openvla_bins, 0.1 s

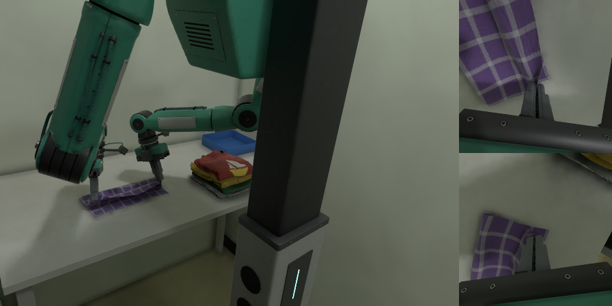R -255 88 1164, 21 94 27, 92 -9 -39, 2. L -424 136 1010, 0 99 10, 27 10 -96, 2. Base. Camera 603, 9 -92 -38

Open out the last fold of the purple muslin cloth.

129 134 128 127 130 127 0 130 134 128 126 131 128 0 128 128 128
